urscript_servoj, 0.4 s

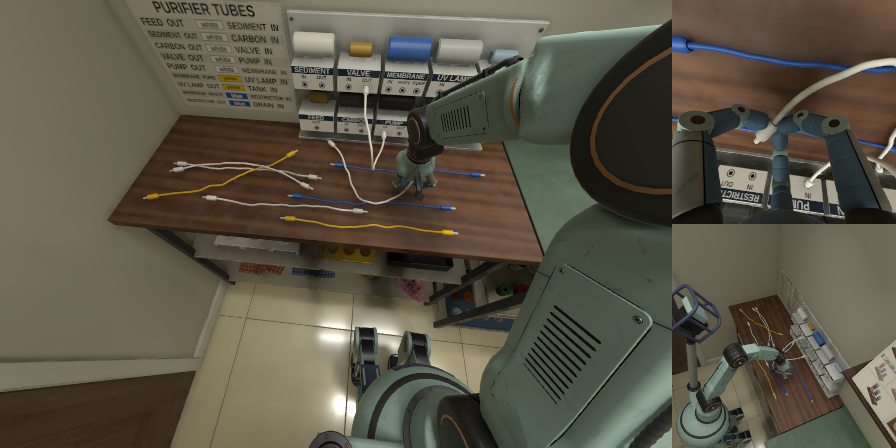R joints -9 16 107 -17 32 -42, 506 53 47, 29 -8 -95, 41 91 5, 8, tips 0 -26 131, 4 -2 133, -5 -2 133. Torso joints 173. Base. Head 6 60. Camera 45 217 565, 49 5 -87, 10 -100 0
servoj([-0.1650, 0.2728, 1.8678, -0.3032, 0.5538, -0.7409])
rq_move(240)
set_thumb([0.000, -0.026, 0.131])
set_index([0.004, -0.002, 0.133])
set_middle([-0.005, -0.002, 0.133])
set_torso([0.173])
set_base([0.000, 0.000, 0.0000])
set_head([0.0981, 1.0518])

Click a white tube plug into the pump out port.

servoj([-0.1495, 0.4392, 1.5801, -0.0891, 0.6257, -1.4150])
rq_move(214)
set_thumb([0.000, -0.013, 0.124])
set_index([-0.020, -0.012, 0.109])
set_middle([0.020, -0.011, 0.108])
set_base([0.000, 0.000, -0.0001])
set_head([0.0975, 1.0502])
